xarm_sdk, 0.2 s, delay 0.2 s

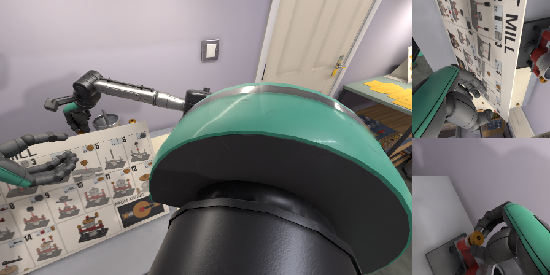R 599 -467 157, 3 0 -100, 98 -17 3, 20, tips 15 28 125, 23 64 126, 6 61 125, -10 42 62, -22 41 56. L 419 -286 283, -27 -95 -17, 1 -18 98, 30, tips 15 -24 124, 21 -69 126, 4 -69 125, -12 -70 122, -28 -72 109. Base. Head -73 38. Camera 44 -83 565, 20 -76 -62, -96 -29 4
right.set_servo_cartesian([598.8, -466.9, 157.2, 178.2, -0.6, 80.2])
right.set_gripper_position(174)
right.move_thumb(15.5, 28.1, 125.1)
right.move_index(23.3, 64.3, 126.2)
right.move_middle(5.7, 61.1, 125.0)
right.move_ring(-10.2, 41.7, 62.4)
right.move_little(-21.8, 41.0, 56.2)
left.set_servo_cartesian([419.2, -286.3, 283.4, 99.9, 3.5, -15.5])
left.set_gripper_position(263)
left.move_thumb(15.3, -24.3, 124.3)
left.move_index(20.9, -69.2, 125.6)
left.move_middle(4.1, -68.9, 125.4)
left.move_ring(-12.4, -69.8, 121.7)
left.move_little(-27.5, -72.0, 109.1)
base.move(0.0, 0.0, 0.0)
head.move(-73.3, 37.8)

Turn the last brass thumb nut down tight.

right.set_servo_cartesian([598.9, -466.5, 157.0, 178.2, -0.6, 80.2])
right.set_gripper_position(126)
right.move_thumb(21.0, 27.0, 123.9)
right.move_index(18.5, 67.3, 125.1)
right.move_middle(-0.4, 59.6, 125.0)
right.move_ring(-10.2, 41.7, 62.6)
right.move_little(-21.5, 41.0, 56.2)
left.set_servo_cartesian([419.3, -286.2, 283.4, 99.9, 3.5, -15.5])
left.set_gripper_position(264)
left.move_thumb(15.2, -24.4, 124.0)
left.move_index(20.9, -68.4, 125.1)
left.move_little(-27.5, -71.9, 109.1)
